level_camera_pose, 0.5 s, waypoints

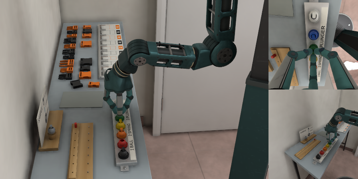R -50 689 1018, 0 100 0, 91 0 -41, 6, tips 0 -12 152, 10 6 152, -10 6 151. Base. Camera 738, 0 51 86, 100 0 0
R487672504500600500591500459006t500500500i500500500m500500500 B500500500

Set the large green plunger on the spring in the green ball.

R487672504500600500590500457012t500497500i503502500m497501500
